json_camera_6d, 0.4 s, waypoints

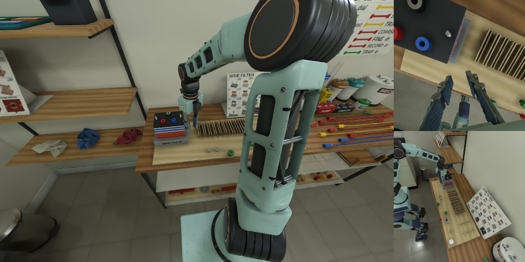R -26 -23 680, 0 68 73, 72 -51 48, 36. Base. Camera 639, 0 -69 -73
{"arm": {"position": [-0.026, -0.023, 0.680], "rotation": [-0.697, -0.524, 0.489, 0.717, -0.509, 0.477], "gripper": 0.036}, "base": [0.000, 0.000, 0.000]}

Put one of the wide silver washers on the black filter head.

{"arm": {"position": [0.044, 0.053, 0.709], "rotation": [-0.260, -0.702, 0.663, 0.965, -0.189, 0.180], "gripper": 0.036}, "base": [0.000, 0.000, 0.000]}
